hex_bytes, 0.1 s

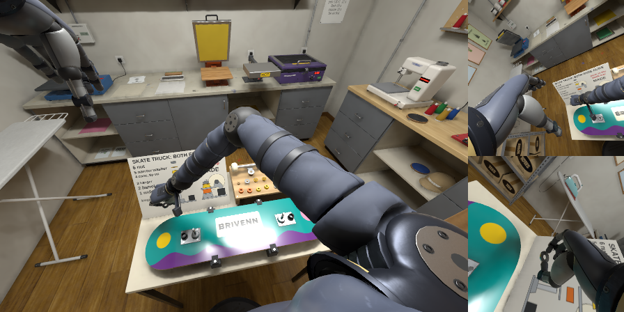R -290 650 370, -7 97 22, -99 -3 -15, 11, tips 17 28 106, 18 65 108, 7 44 64, -10 42 58, -22 41 52. L -235 125 266, 0 100 0, 46 0 -89, 96, tips 15 12 123, 21 -106 124, 4 -106 125, -13 -107 122, -28 -104 102. Base. Camera 1629, 0 70 72, 100 0 0

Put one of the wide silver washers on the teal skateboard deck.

8157D57C08358048A3FFF800800800800800800800800800800800800800800800800800800800800800000800800800800800800800800800800800800800800800800800800
